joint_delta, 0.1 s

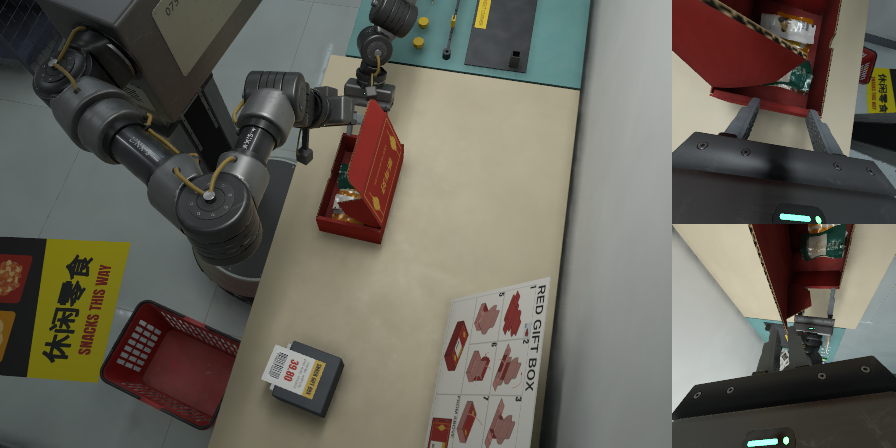R joints 98 20 -99 132 -54 -24 87, 419 5 307, 25 53 -81, -89 -19 -41, 12. L joints 64 41 -106 119 -32 -25 68, 384 108 85, 12 -53 -84, -98 -22 0, 65. Torso joints 872. Base. Camera 776 -540 1288, -26 31 -91, 88 47 -9

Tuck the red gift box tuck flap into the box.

R495503494458517541468500 L494492496485499496497501 T501
